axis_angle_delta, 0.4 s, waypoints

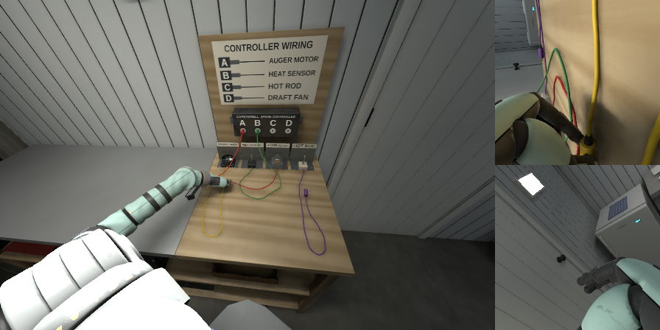R 423 -335 465, 82 56 -12, 52 -82 -25, 81, tips 13 -10 103, 18 89 104, 3 90 105. L 454 454 14, 65 30 -70, -42 91 0, 4, tips 13 -27 105, 13 -51 105, 5 -37 59. Base. Head 36 37. Camera 109 51 558, 60 47 -65, 58 -81 -5

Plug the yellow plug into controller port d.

right position: -0.2 0.0 0.1; rotation: 0.33 -0.94 -0.04 0.1
left position: -6.7 -1.4 3.5; rotation: 0.99 0.09 0.09 0.2; gripper: 0.0; thumb: 0.1 -1.0 -0.3; index: 0.2 1.0 -0.4; middle: 0.0 0.0 -0.3
base: 0.0 0.0 0.0
head: -0.1 0.0
